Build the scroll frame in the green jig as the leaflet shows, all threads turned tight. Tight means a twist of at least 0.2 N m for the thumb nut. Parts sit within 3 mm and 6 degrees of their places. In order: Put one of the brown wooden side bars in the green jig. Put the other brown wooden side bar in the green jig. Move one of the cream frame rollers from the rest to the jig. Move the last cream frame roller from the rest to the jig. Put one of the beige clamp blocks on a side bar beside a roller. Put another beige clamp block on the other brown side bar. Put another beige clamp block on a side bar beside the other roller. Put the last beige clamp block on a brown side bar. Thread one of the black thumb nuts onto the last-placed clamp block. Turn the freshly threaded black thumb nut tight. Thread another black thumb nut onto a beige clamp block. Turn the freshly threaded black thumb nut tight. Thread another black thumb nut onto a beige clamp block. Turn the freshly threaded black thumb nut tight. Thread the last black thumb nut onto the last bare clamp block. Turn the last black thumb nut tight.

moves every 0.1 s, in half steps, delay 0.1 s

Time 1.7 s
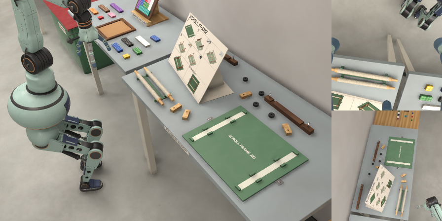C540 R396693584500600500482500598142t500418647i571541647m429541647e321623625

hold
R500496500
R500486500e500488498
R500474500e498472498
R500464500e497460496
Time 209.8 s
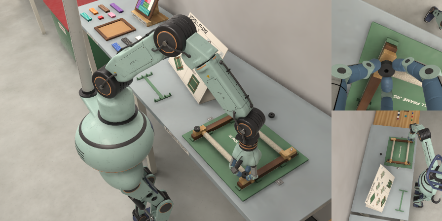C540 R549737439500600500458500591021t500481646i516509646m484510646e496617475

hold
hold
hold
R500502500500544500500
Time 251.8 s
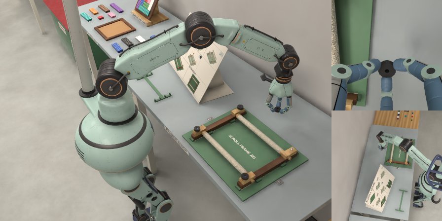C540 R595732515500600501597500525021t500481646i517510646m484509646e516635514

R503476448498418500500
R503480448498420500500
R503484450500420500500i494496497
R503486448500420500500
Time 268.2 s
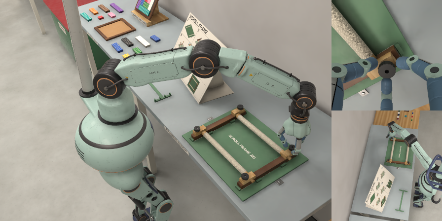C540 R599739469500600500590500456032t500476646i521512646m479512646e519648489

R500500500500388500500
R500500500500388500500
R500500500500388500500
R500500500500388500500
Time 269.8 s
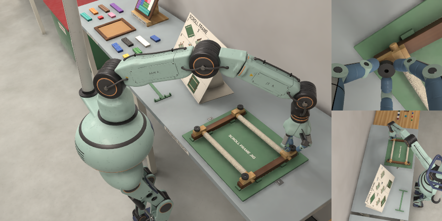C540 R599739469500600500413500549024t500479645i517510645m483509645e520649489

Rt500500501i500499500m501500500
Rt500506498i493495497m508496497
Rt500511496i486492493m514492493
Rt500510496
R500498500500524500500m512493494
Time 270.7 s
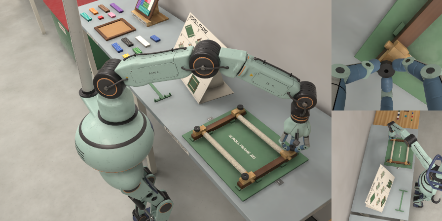C540 R599739469500600500441500581020t500481645i516508645m485509645e520649489

R500498500500612500500
R500498500500612500500
R500500500500612500500
R500500500500610500500
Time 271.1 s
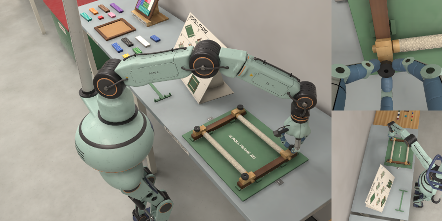C540 R599739469500600500520500598020t500481645i516508645m485509645e519649489

R500500500500612500500
R500498500500612500500
R500498500500610500500
R500500500500612500500
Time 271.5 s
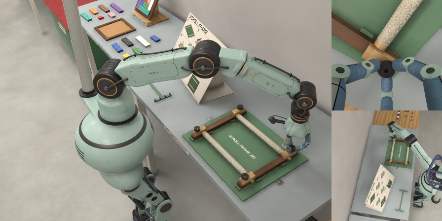C540 R599739469500600500586500551020t500481645i516508645m485509645e520649489

R500500500500610500500
R500500500500610500500i487495494
R500498500500610500500
R500498500500612500500
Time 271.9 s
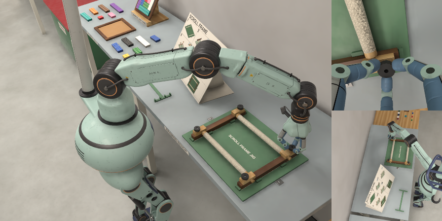C540 R599740469500600500596500471020t500481645i516508645m485509645e520649489

R500500500500612500500
R500500500500610500500
R500500500500612500500
R500498500500612498500
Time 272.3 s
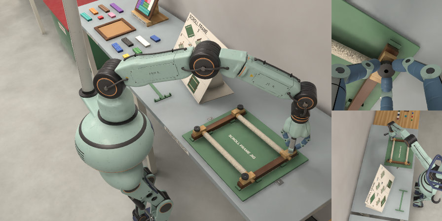C540 R599740469499600500544500410020t500481645i515509645m485509645e520649489

R500498502500612498500
R500500502500612500500
R502500500500610502500
R502500500500612500500
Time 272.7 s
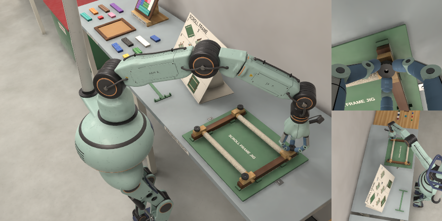C540 R598740469500600501463501407020t500481645i515509645m485509645e519649489

R500500500500612500500
R500498500500610500500
R502500500500610500500
R500500500500588500500
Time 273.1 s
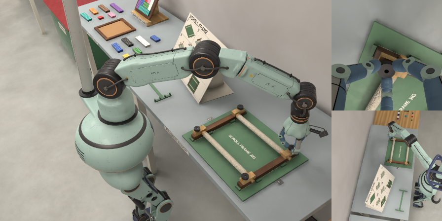C540 R598740469500600501407500464020t500482645i515509645m485509645e519649489

R500498500500544500500m512491493
hold
hold
Rt500506497i491495495m509494495
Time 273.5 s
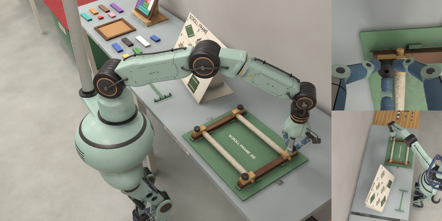C540 R598740469500600501400500504020t500482645i515509645m485509645e519648489

Rt500502499i497498498m503498498
R500500500500492500500t500499500i501501500m499501500
R500500500500454500500t500497500i503502500m497502500
R500500500500412500500i502501500m498501500
R500500500500392500500
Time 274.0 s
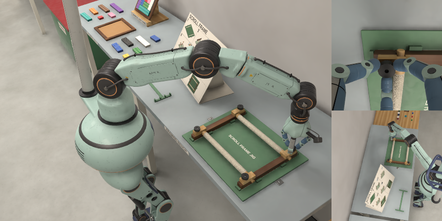C540 R599739469500600501401500489024t500480646i517511645m483510646e519649489

R500500500500388500500i501500500m499501500
R500500500500390500500t500499501i502501501m498501501
R500500500500388500500t500498501m498502501
R500500500500388500500t500498501i502501501m498501501
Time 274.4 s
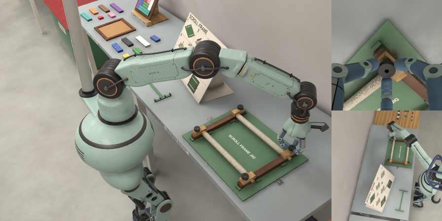C540 R599739469500600500439500420027t500478646i519511645m481511646e520649489

R500500500500388500500
R500500500500390498500t500499500
R500500500500388498500i501500500
R500500500500388500500m499501500
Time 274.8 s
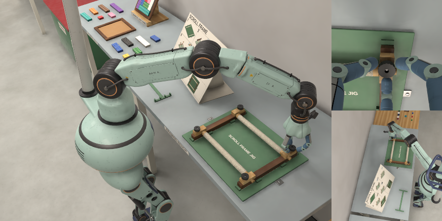C540 R599739469500600500518500402031t500476646i520512646m480512647e519649489

R500500500500390500500
R500500500500390500500
R500500500500388500500
R500500500500388500500
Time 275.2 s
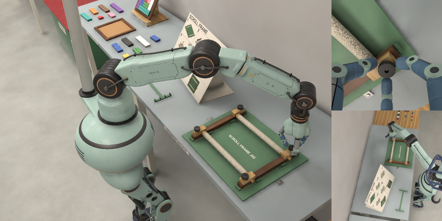C540 R599739469500600500584500446032t500476646i521512646m479512647e519648489

R500500500500388500500
R500500500500388500500
R500500500500390500500
R500500500500390500500
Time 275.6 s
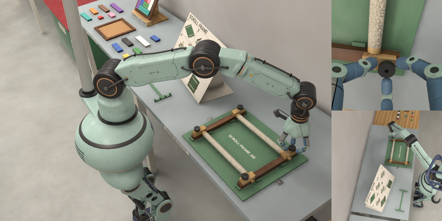C540 R599739469500600501596500527032t500476646i521512646m479513647e519648489

R500500500500390500500
R500500500500388500500
R500500500500390500500
R500500500498390500500
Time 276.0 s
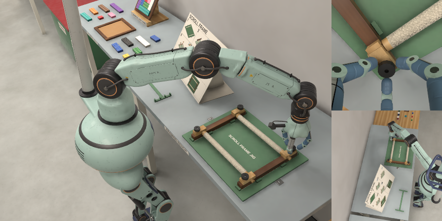C540 R599739469500600501546499589032t500476646i521512646m479513647e520649489

R500500500498390500500
R500500500500388500500
R500500500502388500500m501499500
R500500500500388500500t500504499i495497498m505497498
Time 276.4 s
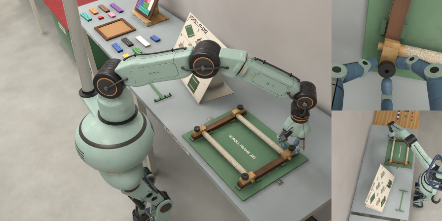C540 R599739469500600500466500594032t500476646i521512646m479513647e520649489

R500502500500396498500t500499500i500501500m500499500
R500500502500434500500t500504499i495497498m505497498
R500500500t500499501i502501501m499501501
Rt500504499i496497499m505498499
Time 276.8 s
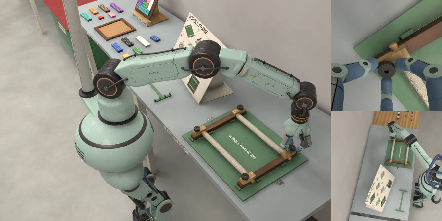C540 R598740469500600500414500550028t500477646i519511645m481511646e520649489

Rt500503501i499499501m502499501
Ri498499501m503498501
Rt500499500i501501500m499500500
Rt500503498i495497498m505497497
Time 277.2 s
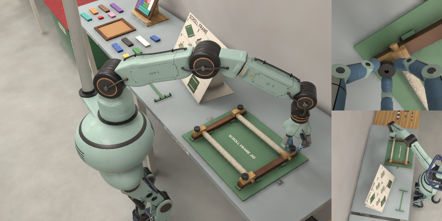C540 R599740469499600500413500549023t500480647i517510646m483510647e520649489

Rt500508496i489494495m511494494
Rt500510495i487493493m514492492
R500500500500506500500t500509496m513492493
R500500500500546500500t500505498i493496496m508495496
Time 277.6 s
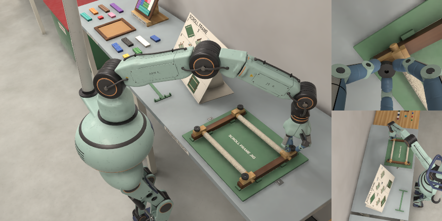C540 R599740469499600500413499550020t500482645i516509645m484509645e520649489

R500498500500588500500i493496497
R500498500500608500500i492496496
R500500500500610500500t500507497i490496495m509494495
R500500500500612500500t500508496i488495494m511493494
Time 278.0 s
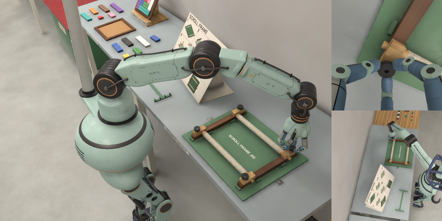C540 R599740469500600500459499591020t500481645i516508645m485509645e520649489

R500500500500612500500t500509496
R500500500500610500500m511492494
R500500500500610500500
R500500500500610500500
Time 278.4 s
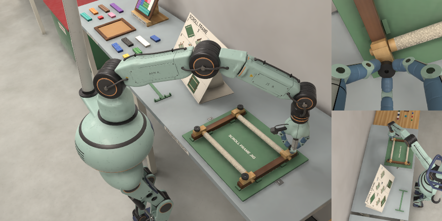C540 R599740469500600500540500592020t500482645i516509645m485509645e520649489

R500498500500612500500
R500498500500610500500
R500500500500612500500
R500500500500612500500
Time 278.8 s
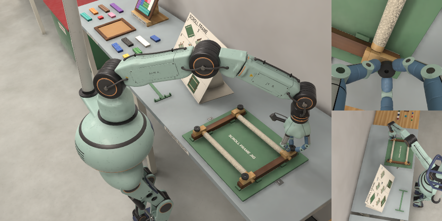C540 R599740469500600500594500533020t500482645i516509645m485509645e519649489

R500500500500612500500
R500500502502612500500
R500500502502612500500
R500500500500612500500
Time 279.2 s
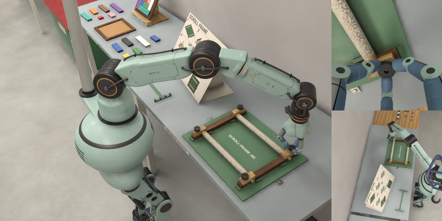C540 R599740469500600501588500452020t500482645i516509645m485509645e520649489

R500500500500610500500
R500498500500610500500
R500498500500612500500
R500500500500610500500
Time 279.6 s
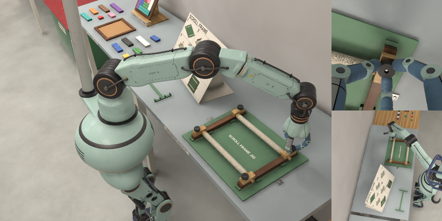C540 R599740469500600500524500403020t500482645i516509645m485509645e520649489

R500500500500610500500
R500500500500612500500
R500500500500612500500
R500500500500610500500
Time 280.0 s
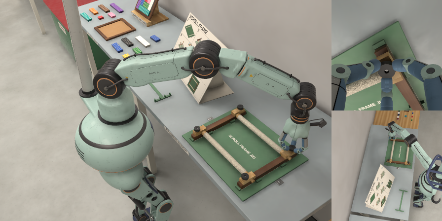C540 R598740469500600500445500416020t500482645i516509645m485509645e519649489

R500498500500612500500
R502498500500610502500
R502500500500604502500
R500500500500566500500
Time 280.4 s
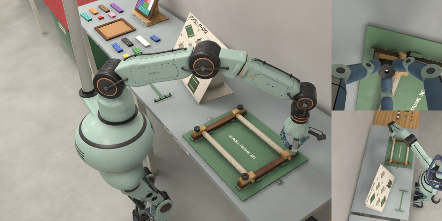C540 R599740469499600500401499483020t500482645i516509645m485509645e520649489

hold
Rt500506497i490496495m509493495
Rt500505498i492498497m507495497
Rt500504499i494498498m505496498
Rt500501499i498499499m502499499
R500500502500494500500t500499500i501500500m499500500
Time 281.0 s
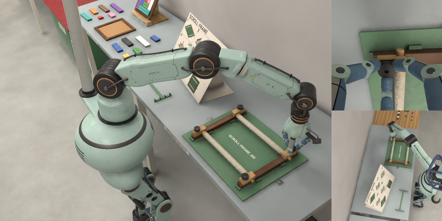C540 R599740469500600501400500502021t500481645i516509645m484509646e520649489

R500500502500456500500t500497500i502501500m498501500
R500498500500416500500t500498500
R500498500500398500500
R500498500500394500500
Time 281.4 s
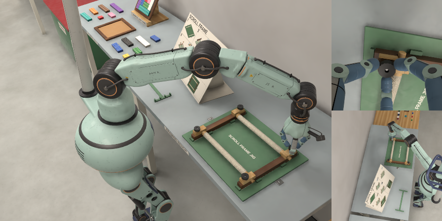C540 R599740469500600500404500471025t500479646i518511646m483510646e520649489

R500500500500392500500
R500500500500392500500
R500500500500392500500
R500500500500392500500
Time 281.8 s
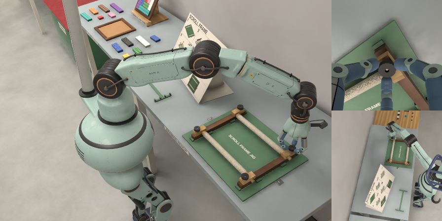C540 R598740469500600500454500411026t500478646i518510645m482510646e520649489

R500500500500392500500
R500500500502392500500t500499500i501500500m498501500
R500500500502392500500
R500500500500394500500i501501500
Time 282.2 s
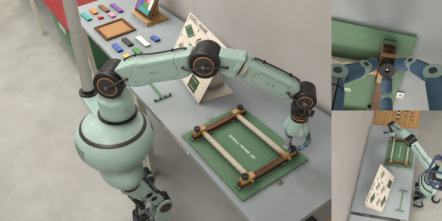C540 R599739469500600500532500405026t500478646i518510645m482510646e520649489

R500500500500394500500t500499501i501501501
R500500500500394500500t500498501i502501501m499501501
R500500500500394500500i502501501m499501501
R500500500500392500500
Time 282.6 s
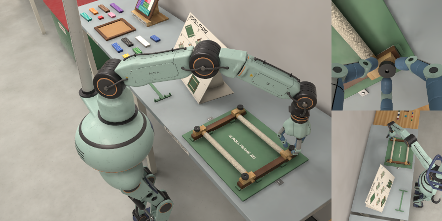C540 R599740469500600500590500456030t500477646i520511646m480511646e520649489

R500500500500392500500m499501500
R500500500500394500500
R500500500500394500500
R500500500500392500500
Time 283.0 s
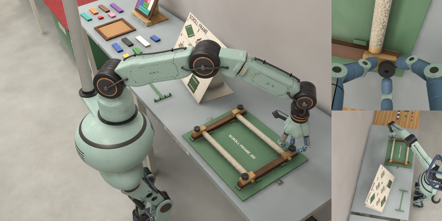C540 R599739469500600500594500534032t500476646i521512646m479512647e519649489

R500500500500392500500
R500500500500392500500
R500502500500394500500
R500502500500394500500i499500500m501499500
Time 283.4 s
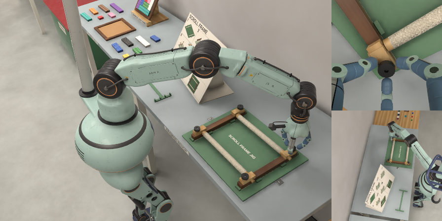C540 R599739469500600500540500592032t500476646i521512646m479513647e519649489

R500502500500392500500t500504499i495497498m505497498
R500502500500400500500t500501500i499500500m500499500
R500500500500438500500t500505499i494497498m505497498
Rt500499501i501501501m499500501
